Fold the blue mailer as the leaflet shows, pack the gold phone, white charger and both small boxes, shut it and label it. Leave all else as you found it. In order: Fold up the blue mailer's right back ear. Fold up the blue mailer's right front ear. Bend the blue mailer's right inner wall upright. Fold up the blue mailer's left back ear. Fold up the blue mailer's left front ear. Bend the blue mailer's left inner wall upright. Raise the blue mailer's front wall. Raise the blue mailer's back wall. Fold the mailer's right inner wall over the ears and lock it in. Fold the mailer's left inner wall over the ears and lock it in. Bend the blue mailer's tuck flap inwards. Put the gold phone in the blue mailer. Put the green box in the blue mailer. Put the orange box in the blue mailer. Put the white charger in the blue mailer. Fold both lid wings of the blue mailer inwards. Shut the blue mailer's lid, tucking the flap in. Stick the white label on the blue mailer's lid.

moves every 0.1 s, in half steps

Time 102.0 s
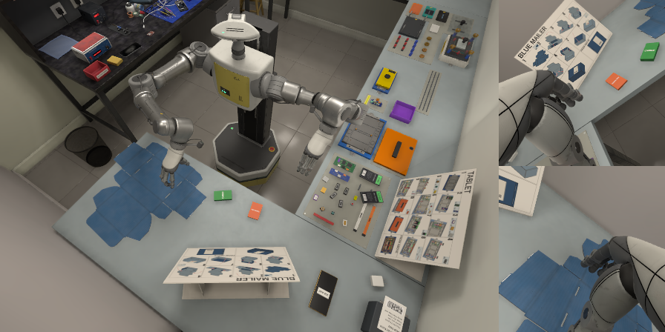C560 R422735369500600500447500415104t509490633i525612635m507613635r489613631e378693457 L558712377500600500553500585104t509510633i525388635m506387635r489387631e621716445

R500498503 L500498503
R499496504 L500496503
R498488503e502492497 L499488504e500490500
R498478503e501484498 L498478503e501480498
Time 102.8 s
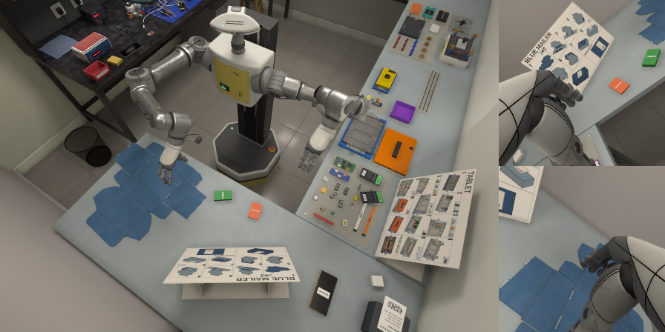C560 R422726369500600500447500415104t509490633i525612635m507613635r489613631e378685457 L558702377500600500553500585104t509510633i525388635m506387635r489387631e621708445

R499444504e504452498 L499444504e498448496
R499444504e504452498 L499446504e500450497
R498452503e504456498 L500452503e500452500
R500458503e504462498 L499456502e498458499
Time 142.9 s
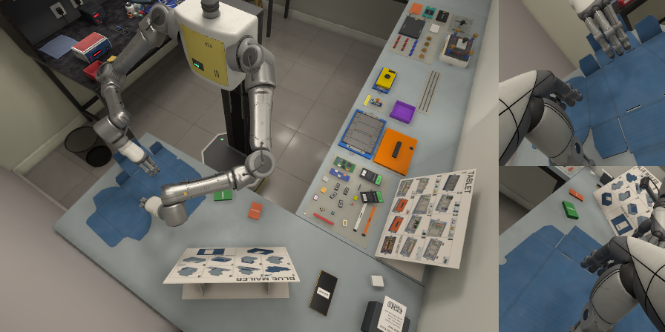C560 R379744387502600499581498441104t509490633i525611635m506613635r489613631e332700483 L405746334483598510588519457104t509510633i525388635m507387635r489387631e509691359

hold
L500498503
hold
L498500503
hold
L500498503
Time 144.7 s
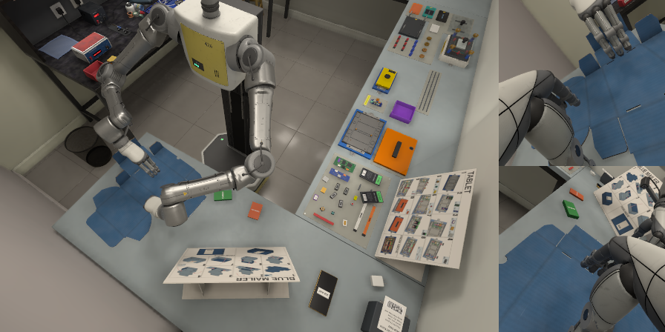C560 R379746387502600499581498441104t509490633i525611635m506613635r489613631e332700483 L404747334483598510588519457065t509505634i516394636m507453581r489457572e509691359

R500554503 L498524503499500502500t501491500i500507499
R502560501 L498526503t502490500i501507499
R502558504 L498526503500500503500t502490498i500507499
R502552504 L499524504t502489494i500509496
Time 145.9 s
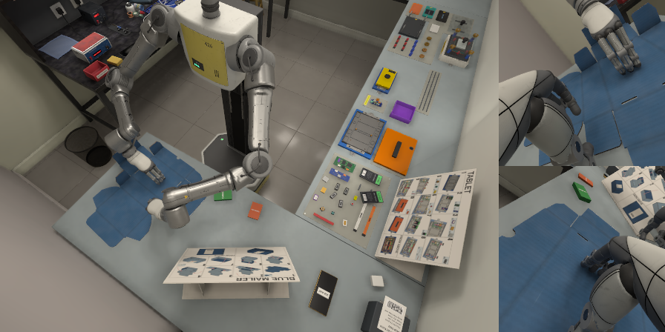C560 R379765387501600499581498441104t509490633i525611635m506613635r489613631e338708485 L403754334481598509588521457028t514481623i517421623m507453581r489456572e507695361

Lt500501500i500500499
R500502503m500499500
R500508503 Lt500496499i500503499m500500499r500500499
R500514503 Lt500492499i501508499m500500496r500500497
R500520503 Lt501489499i502511498r500500497
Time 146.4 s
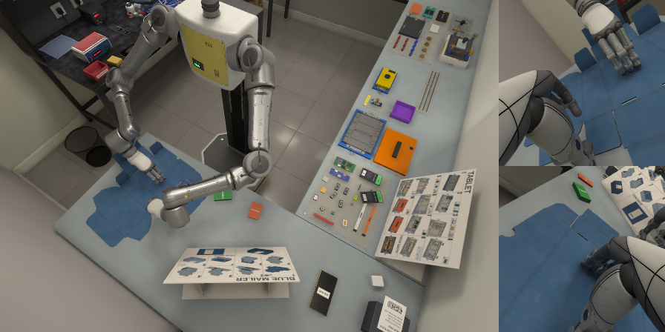C560 R380765387502600498581497441104t509489633i525611635m507613634r489613631e338709485 L403754334481598509588521457020t515476622i518426622m507453578r489456570e507695361

R500524503 Lt500501500i499496501m500500501r500500501
R499528502t500501500
R498528503m500500502
hold
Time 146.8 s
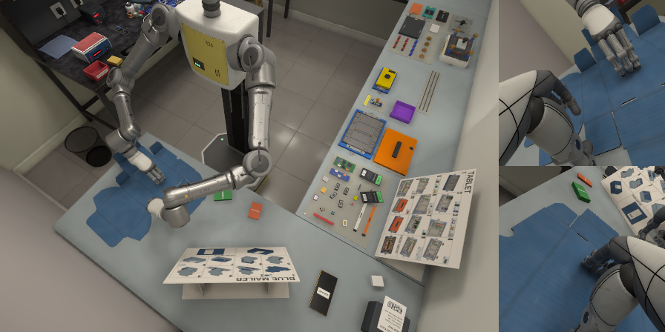C560 R380766386502600497581497441104t508487632i525611635m507611634r489613631e338709485 L404754335481598509588521457026t515479622i517420623m507453580r489456571e506695362

R496528505t500504501
Ri500502499m499502502
Rt501505501
R496530505t501505502m499502503 L497510500
R496534505t501506502 L496526502
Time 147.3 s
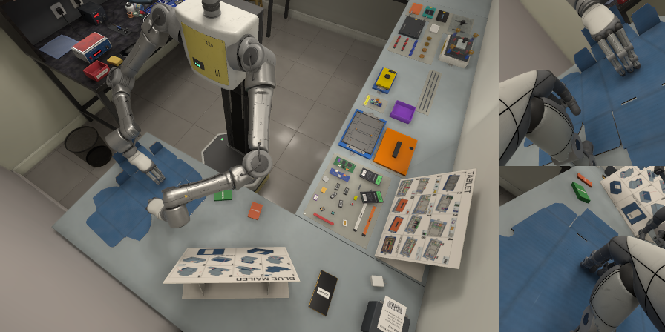C560 R380765386502600497581497441104t508487632i525610636m507611634r489613631e338709485 L403755335481598509588521457026t515479622i517420623m507453580r489456571e506695362

Rt501507502i501504499m498503503 L495538503
L493540502e482512506
Rt501508502i500503499 L493540502e483510505
Rm498503502 L494536501
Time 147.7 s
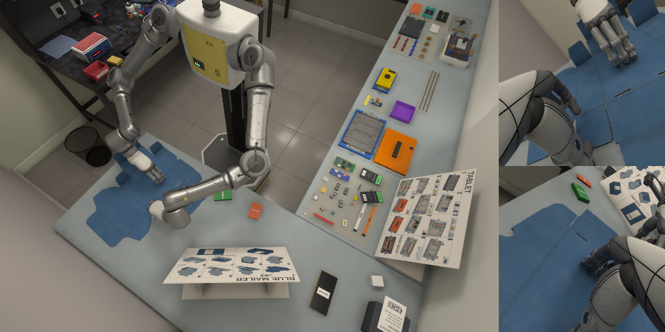C560 R380765387502600496581496441104t509488632i525612635m507612635r489613631e338709485 L402761335481598509588521457026t515479622i517420623m507453580r489456571e502698363

R499534504 L496528502
Rt501506501m497503502 L496520502
L492510504
Rm497504501 L488504509
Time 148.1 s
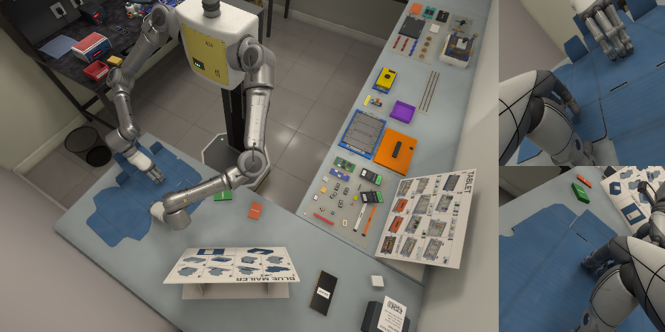C560 R380765387502600496581496441104t509488632i525611635m507612636r489613631e338709485 L401767336481598509588521457026t515479622i517420623m507453580r489456571e500700364

Rt501507502 L488498506
L492496504
L496488502
L496476502t501496499
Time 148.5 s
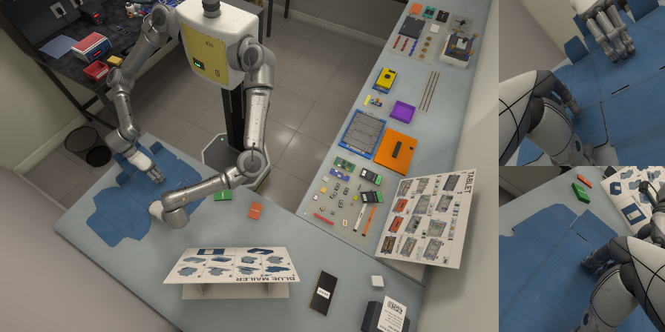C560 R380765387502600496581496441104t509488632i525611635m507612635r489613631e338709485 L400766337482598509588520457029t514482623i517420623m507453580r489456571e500700364

Rm497505501 L492464504
L487458507t501495499
L479454514t501494499
L468454521t501493499
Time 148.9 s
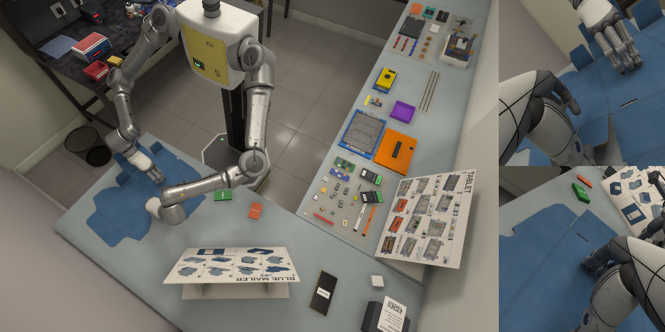C560 R380765387502600496581496441104t509488632i525611635m507612635r489613631e338709485 L398758338482598509588520457030t514482622i517420623m507453580r489456571e502697363

L461460528
Rm497506501 L451470533t501492499
L448484538t501492500
L445498538e466500504
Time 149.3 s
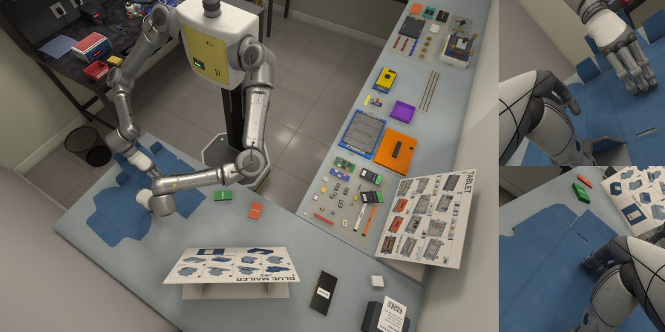C560 R380765387502600496581496442104t509488632i525611635m506612635r489613631e338709485 L390750344482598508588520457023t515476620i517420623m507453580r489456571e498695362

L450512535
Rt501506501 L453520531t500501502
L459528529t499503502
L463536527t499505502
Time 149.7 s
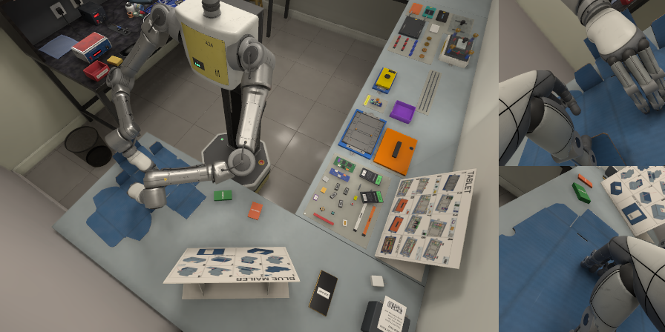C560 R379765387502600497581497442104t509489632i525611635m507613635r489613631e338709485 L380753351482598509588520457019t516472621i517420623m507453580r489456571e490697364

Rt501507502 L471540521t499506502
Rm497505501 L476540517t499505501
L481538511t499504501
Rt501506502 L487534507
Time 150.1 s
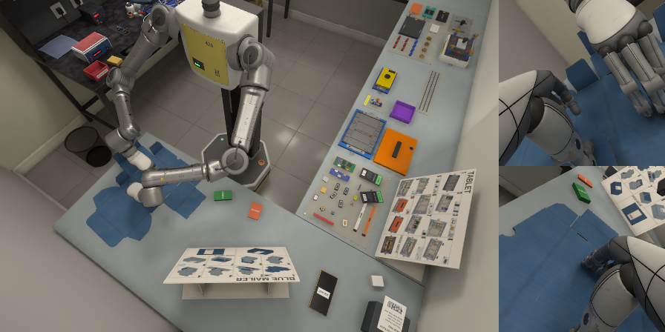C560 R379765387502600497581497442104t509489632i525611635m507613635r489613631e338709485 L375761355482598509588520457026t515479623i517420623m507453580r489456571e485700367

Rt501506501 L491524505t500502500
Rt501505501 L496516502
hold
Rt501506501 L500508500t500499500
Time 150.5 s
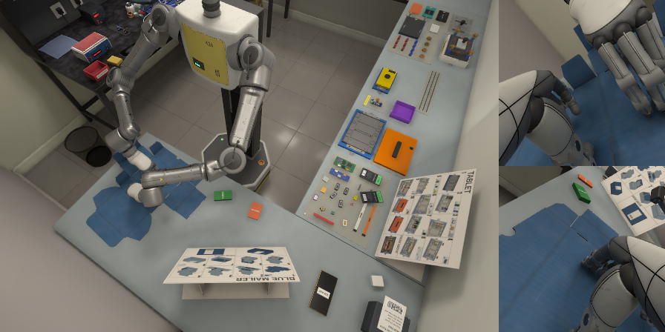C560 R379765387502600496581497442104t509489632i525611635m507613635r489613631e338709485 L374764356482598509588520457028t515481622i517420623m507453580r489456571e483702369

Rm497505500
hold
Lt500498500
L507488495t500498501
L514464488
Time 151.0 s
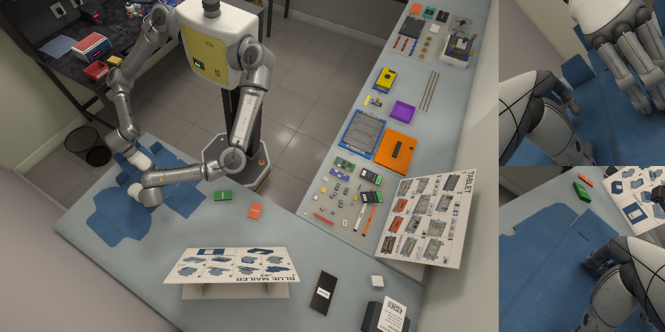C560 R379765387501600497581497442104t509489632i525611635m507614634r489613631e338709485 L374764356482598509588520457027t515480622i517420623m507453580r489456571e483701368

L530440475
Rm497504502 L544430466t500499500
L558436462e557466469
Rm497503502 L568448462t500500499e562468472
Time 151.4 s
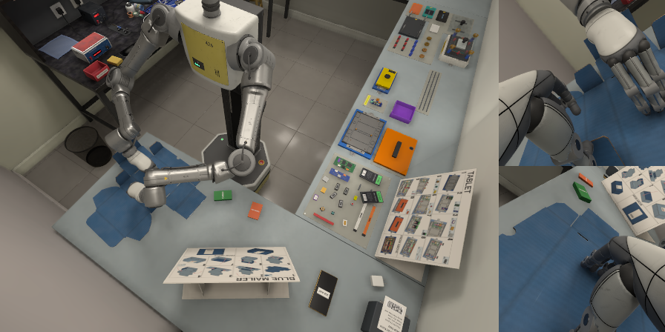C560 R379765387501600497581497442104t509490632i525611635m507614635r489613631e338709485 L382751350481598508588520457025t515478623i517420623m507453580r489456571e493696363

L580466466
R502534501 L589486473t500501500
L591502490
L587510509
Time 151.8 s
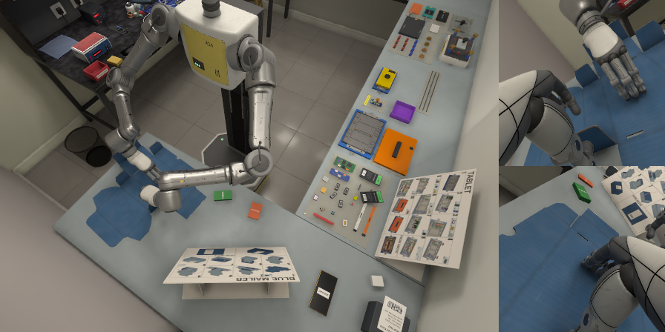C560 R379765387501600497581497442104t509489632i525611635m507614635r489613631e338709485 L399746345481598508588521457026t515479622i517420623m507453580r489456571e509693360

Rm496503502 L577518538
L570522557
L565524569
Rm496503501 L564524571e576506524
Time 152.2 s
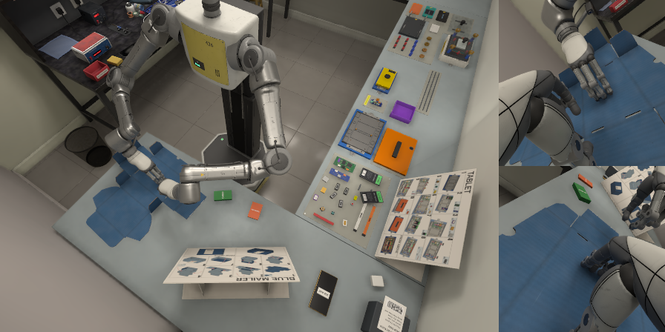C560 R379765387502600497581497442104t509489632i525611635m507613636r489613631e338709485 L414750356481598508588520457026t515479622i517420623m507453580r489456571e527696364

L564524571
Rm496502501 L564524571
L561526568
L558526563
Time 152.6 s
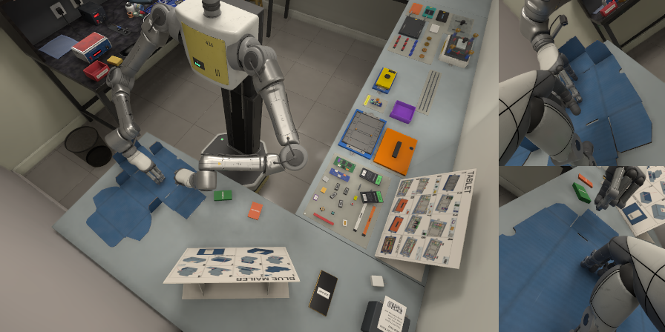C560 R379765387502600497581497442104t509489632i525611635m506613635r489613631e338709485 L428754370481598508588520457026t515479622i517420623m507453580r489456571e542697370

L540534546
L516544525
L500548510
L495542503
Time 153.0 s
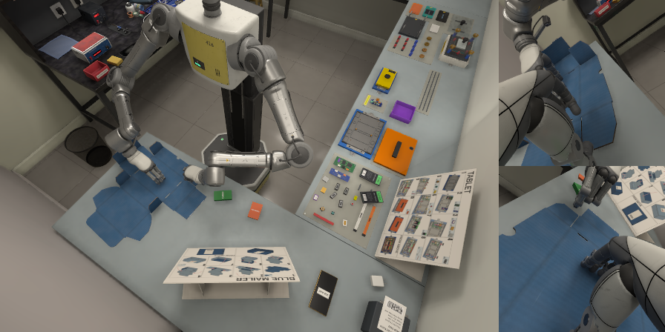C560 R379765387502600497581497442104t509489632i525611635m506613635r489613631e338709485 L433762377481598509588521457026t515479622i517420623m507453580r489456571e546700375

L497530500
L496520502
Rm497502501 L492512504
L487504507
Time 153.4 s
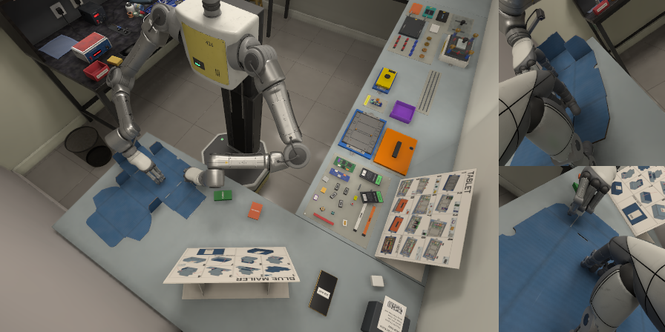C560 R379765387502600497581497442104t509489632i525611635m506613635r489613631e338709485 L432767378481598509588521457026t515479622i517420623m507453580r489456571e545703376

L488498506
L492496504
L496488502t501496499
Rm497502502 L496478502t501495499
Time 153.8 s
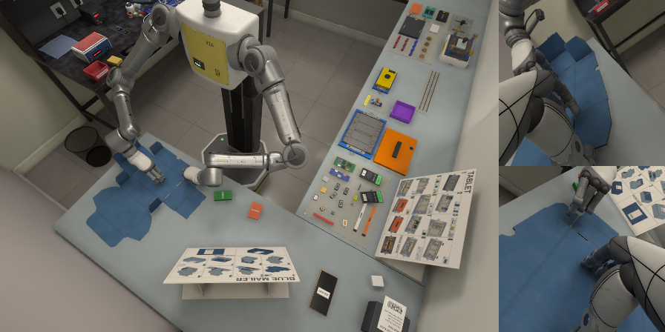C560 R379765387501600497581497442104t509489632i525611635m507613635r489613631e338709485 L430766379482598509588520457030t514483623i517420623m507453580r489456571e544703376

L492466504t501494499
L487458507t501493499
L479454514t501492499
L470454519t501491499
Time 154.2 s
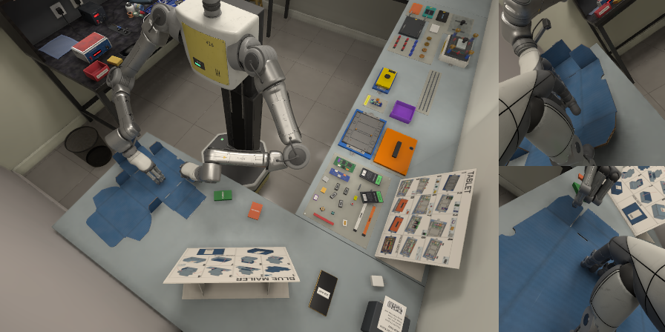C560 R379765387502600497581497442104t509489632i525611635m507613635r489613631e338709485 L429758380482598508588520457030t514483622i517420623m507453580r489456571e544701374

L459460526
L451470533t502490499
L446484537t502490500
L445498538
